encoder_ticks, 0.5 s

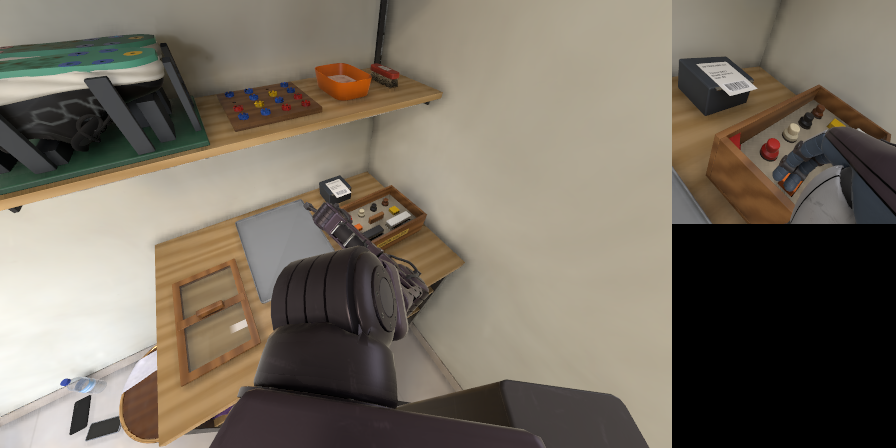R joints -31 23 53 102 2 -81 92, 126 -603 144, 23 -16 -96, -59 -81 -1, 37, tips 13 15 104, 20 64 106, 6 64 105, -8 34 55, -18 33 50. Torso joints 896. Base. Head -83 49. Camera 58 -81 755, 8 -65 -75, -99 -12 0
1701,2315,2652,3204,2072,1129,3095,37,13,15,104,20,64,106,6,64,105,-8,34,55,-18,33,50,896,0,0,2048,1104,2602

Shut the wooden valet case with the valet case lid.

1733,2283,2483,3299,2030,1175,3062,35,13,16,104,20,64,105,6,63,105,-8,34,56,-18,33,50,896,0,0,2048,1104,2602
